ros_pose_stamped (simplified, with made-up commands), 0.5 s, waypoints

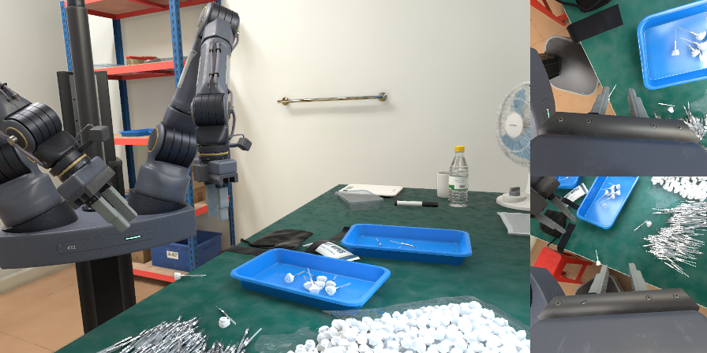R 416 24 920, 13 59 -80, 89 -43 -17, 36. L 350 224 888, 0 0 -100, 98 21 0, 34. Camera 1225 -54 1123, -90 41 -17, 42 91 -4
right_pose: {position: {x: 0.4164, y: 0.0238, z: 0.9203}, orientation: {x: -0.817, y: -0.482, z: -0.215, w: 0.234}}
right_gripper: {position: 0.0364}
left_pose: {position: {x: 0.3504, y: 0.2241, z: 0.8875}, orientation: {x: -0.629, y: -0.777, z: 0.000, w: 0.002}}
left_gripper: {position: 0.0338}

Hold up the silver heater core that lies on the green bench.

right_pose: {position: {x: 0.4017, y: 0.0112, z: 0.8936}, orientation: {x: -0.608, y: -0.662, z: -0.299, w: 0.322}}
left_pose: {position: {x: 0.3439, y: 0.1493, z: 0.8174}, orientation: {x: -0.784, y: -0.620, z: -0.002, w: 0.000}}
